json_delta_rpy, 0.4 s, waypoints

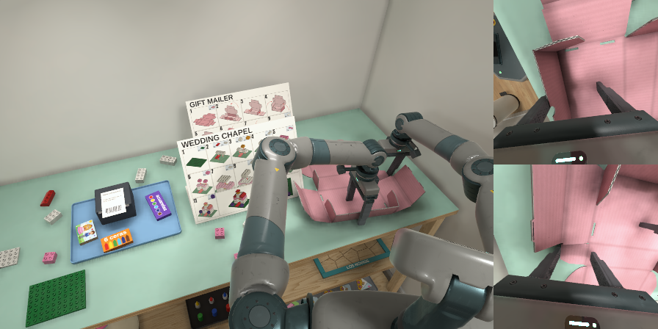R 824 -161 25, 4 11 -99, -29 95 9, 75. L 635 -51 18, -5 -1 -100, 96 27 -5, 103. Base. Camera -167 222 987, 71 10 -70, 13 -99 -1

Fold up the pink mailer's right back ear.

{"right": {"position": {"x": -4.2, "y": 15.1, "z": 28.7}, "rotation": {"roll": 6.7, "pitch": 2.5, "yaw": 0.2}, "grip": 0.56}, "left": {"position": {"x": -1.0, "y": 0.0, "z": -10.2}, "rotation": {"roll": -0.7, "pitch": 2.0, "yaw": -0.4}}, "base": {"forward": 0.0, "left": 0.1, "turn_left": 0.0}}
